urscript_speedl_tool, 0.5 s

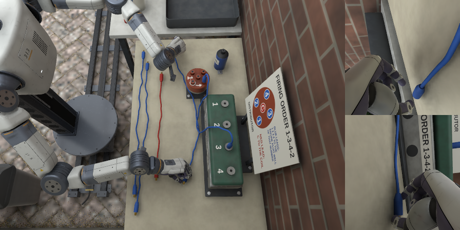R 16 1014 114, 41 76 -51, 86 -14 49, 19, tips 14 24 124, 15 72 125, 7 43 72, -10 41 64, -22 40 58. L -29 995 752, -32 64 69, -91 0 -42, 17, tips 15 -24 124, 15 -69 126, 6 -43 74, -10 -40 66, -22 -39 59. Base. Camera 1031, -3 93 36, 100 3 0

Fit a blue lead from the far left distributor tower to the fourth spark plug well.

speedl(in_tool([-0.014, 0.004, -0.015, 0.21, -0.12, 0.11]), a=5) # right
rq_move(209) # right
set_thumb([0.000, 0.000, 0.000]) # right
set_index([-0.001, -0.005, -0.001]) # right
set_middle([0.000, 0.000, 0.002]) # right
set_ring([0.000, -0.002, 0.002]) # right
set_little([0.000, 0.000, 0.000]) # right
speedl(in_tool([0.000, 0.000, 0.000, 0.00, 0.00, 0.00]), a=5) # left
rq_move(210) # left
set_thumb([0.000, 0.000, 0.000]) # left
set_index([0.000, 0.000, 0.000]) # left
set_middle([0.000, 0.000, 0.000]) # left
set_ring([0.000, 0.000, 0.000]) # left
set_little([0.000, 0.000, 0.000]) # left
set_base([0.000, 0.000, 0.000])
